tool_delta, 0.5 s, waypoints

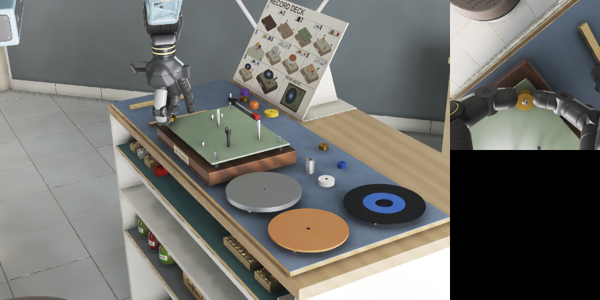R -176 720 1738, 0 100 0, 25 0 97, 17, tips 0 -21 157, 30 95 176, 0 19 159, -30 95 176. Base. Camera 795, -2 42 91, 100 4 0

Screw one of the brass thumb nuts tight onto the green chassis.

R496498500500500500502t500499500i500501500m500501500r500500500 B500500500
